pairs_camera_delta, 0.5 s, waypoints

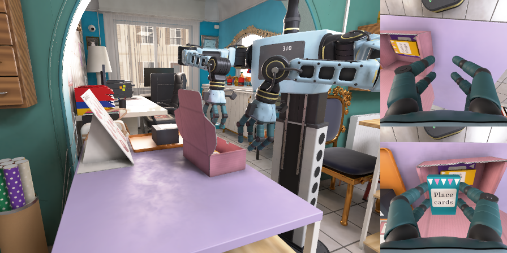R 90 -11 859, -8 98 21, 37 22 -90, 50, tips 19 -33 131, 19 33 131, -19 33 131, -19 -33 131. L 182 47 654, -18 89 41, 39 45 -80, 31, tips 19 23 131, 19 -23 131, -19 -23 132, -19 23 131. Base. Camera 1130, -1 -97 -23

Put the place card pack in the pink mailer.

R: position x=+7 y=+91 z=-27 rotation rx=+0.6 ry=-2.1 rz=-3.2 grip=-15 thumb thumb_x=+0 thumb_y=+9 thumb_z=-1 index index_x=+0 index_y=-17 index_z=-3 middle middle_x=+0 middle_y=-17 middle_z=-3 ring ring_x=+0 ring_y=+16 ring_z=-3 | L: position x=+0 y=+0 z=+0 thumb thumb_x=+0 thumb_y=+0 thumb_z=+0 index index_x=+0 index_y=+0 index_z=+0 middle middle_x=+0 middle_y=+0 middle_z=+0 ring ring_x=+0 ring_y=+0 ring_z=+0 | base forward=+0 left=+0 turn_left=+0.0
